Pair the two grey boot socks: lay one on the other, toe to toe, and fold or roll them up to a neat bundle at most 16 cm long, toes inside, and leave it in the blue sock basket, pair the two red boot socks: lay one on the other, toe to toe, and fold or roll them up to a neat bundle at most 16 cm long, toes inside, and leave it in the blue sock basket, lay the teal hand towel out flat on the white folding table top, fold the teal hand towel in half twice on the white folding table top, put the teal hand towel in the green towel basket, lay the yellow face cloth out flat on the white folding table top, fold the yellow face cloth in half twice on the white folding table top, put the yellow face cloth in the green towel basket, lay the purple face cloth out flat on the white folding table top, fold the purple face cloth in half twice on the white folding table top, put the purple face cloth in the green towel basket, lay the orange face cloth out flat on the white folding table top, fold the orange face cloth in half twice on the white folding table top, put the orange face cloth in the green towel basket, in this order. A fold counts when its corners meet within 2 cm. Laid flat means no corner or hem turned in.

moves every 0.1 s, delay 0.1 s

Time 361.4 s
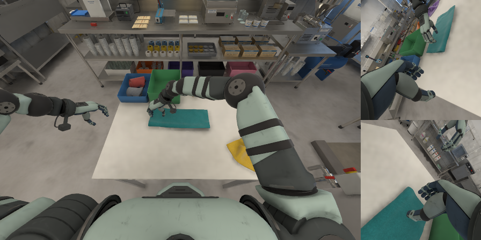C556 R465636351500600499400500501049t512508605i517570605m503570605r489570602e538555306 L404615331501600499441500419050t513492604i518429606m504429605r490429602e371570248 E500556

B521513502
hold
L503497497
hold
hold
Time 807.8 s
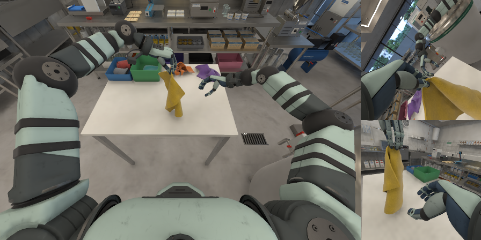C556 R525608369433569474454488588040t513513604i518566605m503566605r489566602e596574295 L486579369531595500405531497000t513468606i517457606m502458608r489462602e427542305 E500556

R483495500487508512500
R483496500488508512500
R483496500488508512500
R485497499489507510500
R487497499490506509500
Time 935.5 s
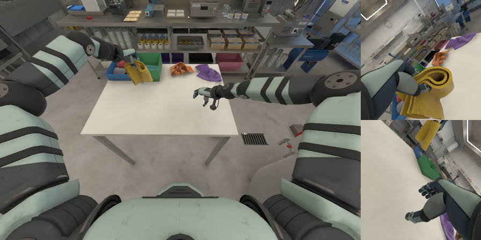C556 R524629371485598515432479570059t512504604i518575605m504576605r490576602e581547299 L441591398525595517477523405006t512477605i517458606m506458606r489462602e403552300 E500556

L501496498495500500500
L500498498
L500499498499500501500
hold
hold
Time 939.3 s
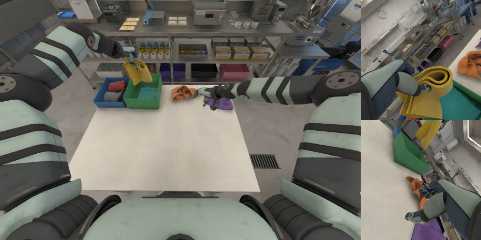C556 R524629371485598515432479570059t512504604i518575605m504576605r490576602e581546299 L441590398524596511477516404006t512477605i517458605m506458605r489462602e408549302 E500556

hold
hold
hold
hold
hold
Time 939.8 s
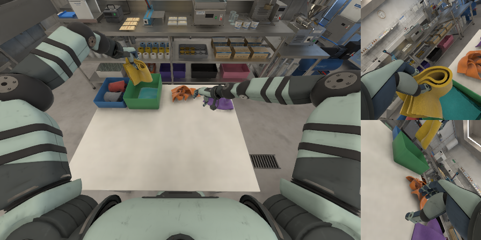C556 R524629371485598515432479570059t512504604i518575605m504576605r490576602e581547299 L441590398524597510477516404006t512477605i517458605m506458605r489462602e408549302 E500556

hold
hold
hold
L500501500501501500500
L500504502503501500500
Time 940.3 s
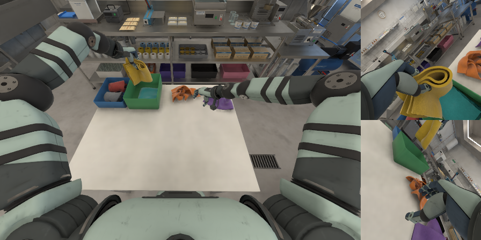C556 R524629371485598515432479570059t512504604i518575605m504576605r490576602e581547299 L441590398524597510477516404006t512477605i517458605m506458605r489462602e408549302 E500556

L500509506505503499500
L500513510507504499500
L499518514509505499500
L499521515511506499500
L500523514512507499500
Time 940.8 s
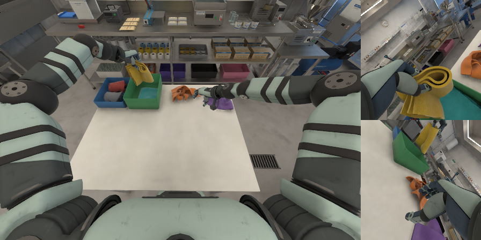C556 R524629371485598515432479570059t512504604i518575605m504576605r490576602e581547299 L441596403526595519471526408006t512477605i517458606m506458606r489462602e407555303 E500556

L500522514511506499500
L500523514509505499500
L501524513506503499500
L501525512505502499500
L501524510505502499500
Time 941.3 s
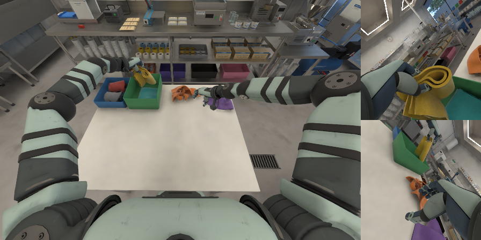C556 R524629371485598515432479570059t512504604i518575605m504576605r490576602e581547299 L441609412530590531463541416006t513476605i517457606m506458606r489462602e409567307 E500556

L501523504
L501520500
L500514498501500499500
L500508498
L501504498m498508496
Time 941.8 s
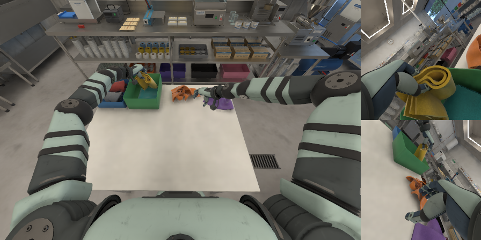C556 R524629371485598515432479570059t512504604i518575605m504576605r490576602e581547299 L441620415531589534462545419006t513476605i517457606m506458606r489462602e414576309 E500556

L501500498
hold
hold
Li499516493
hold
Li499516493
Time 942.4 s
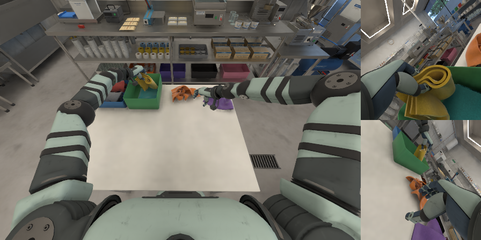C556 R524629371485598515432479570059t512504604i518575605m504576605r490576602e581547299 L441621415532588535462545419006t512476605i517457606m502458606r489462602e415577309 E500556

L500498496t503472490
hold
hold
L501499498
hold
L500499498
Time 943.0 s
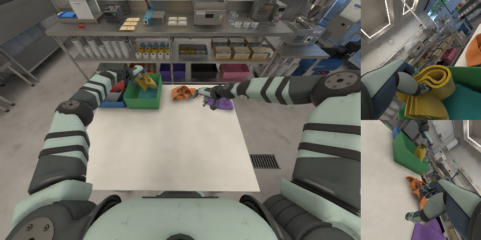C556 R524629371485598515432479570059t512504604i518575605m504576605r490576602e581547299 L441621415532588535462545419006t512476605i517457606m502458606r489462602e414577309 E500556

L497498497
L494498497500501500500
L491498498500502500500
L490499498499502501500
L492500497499502501500
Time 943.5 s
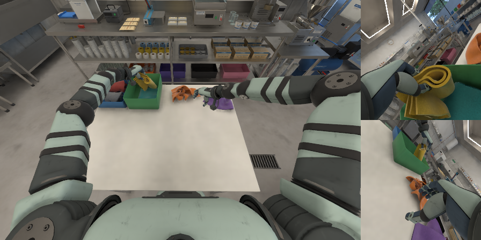C556 R524629371485598515432479570059t512504604i518575605m504576605r490576602e581547299 L438621415532588534461545420006t512476605i517457606m502458606r489462602e415577309 E500556

L494503496499501500500
L497508496498500500500
L500510495498500501500
L503508494498500501500
L504506492498500500500
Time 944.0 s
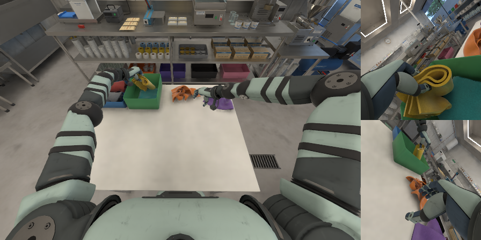C556 R524629371485598515432479570059t512504604i518575605m504576605r490576602e581547299 L436624415532590531459542419006t512476605i517457606m502458606r489462602e419580311 E500556

L507505489498500500500
L509503487498500501500
L509500486498500501500
L509499488
L507499491
